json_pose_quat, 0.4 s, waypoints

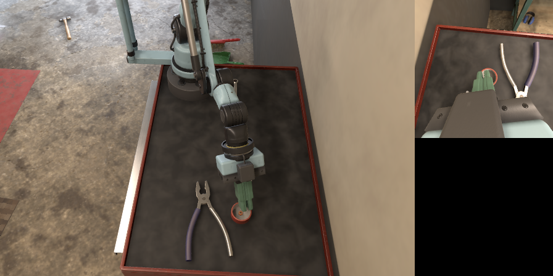R 442 158 55, 54 18 -82, 32 -95 0, 4. Camera 776 86 747, -60 -3 -80, -5 100 0
{"arm": {"position": [0.442, 0.158, 0.055], "rotation": [0.047, -0.941, -0.155, -0.296], "gripper": 0.004}}

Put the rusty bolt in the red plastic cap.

{"arm": {"position": [0.440, 0.161, 0.040], "gripper": 0.014}}
